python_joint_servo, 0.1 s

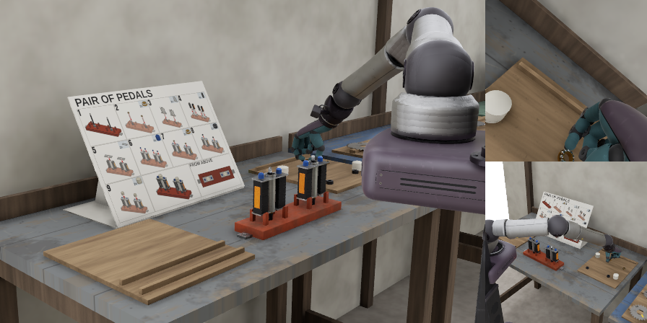R joints 79 80 40 54 -18 28 -46, 469 -560 827, 0 0 -100, 95 -31 0, 6, tips 18 31 107, 18 61 108, 6 44 69, -9 40 62, -21 40 56. Torso joints 736. Base. Camera -82 1117 1261, 40 -89 -24, -91 -41 1
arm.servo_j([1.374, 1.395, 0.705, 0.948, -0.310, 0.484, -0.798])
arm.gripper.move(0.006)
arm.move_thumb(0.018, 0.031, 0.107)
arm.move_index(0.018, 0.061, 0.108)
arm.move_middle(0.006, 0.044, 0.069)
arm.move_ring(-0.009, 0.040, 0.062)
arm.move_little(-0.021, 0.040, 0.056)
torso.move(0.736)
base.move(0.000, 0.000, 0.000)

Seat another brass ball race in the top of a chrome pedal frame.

arm.servo_j([1.435, 1.221, 0.678, 1.246, -0.299, 0.362, -0.723])
arm.gripper.move(0.000)
arm.move_thumb(0.018, 0.037, 0.104)
arm.move_index(0.019, 0.053, 0.104)
arm.move_middle(0.006, 0.044, 0.067)
arm.move_ring(-0.010, 0.040, 0.060)
arm.move_little(-0.021, 0.039, 0.054)
